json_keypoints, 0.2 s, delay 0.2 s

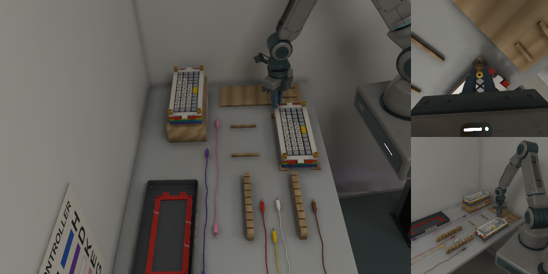R 415 -188 58, -1 0 -100, -78 -63 0, 14. Base. Camera 739 930 980, -4 -73 -68, -99 12 -7
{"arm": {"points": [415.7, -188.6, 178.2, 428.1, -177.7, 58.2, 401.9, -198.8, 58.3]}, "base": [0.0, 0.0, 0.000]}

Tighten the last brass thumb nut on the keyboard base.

{"arm": {"points": [415.3, -188.3, 178.1, 424.6, -190.8, 58.1, 405.1, -186.6, 58.1]}}
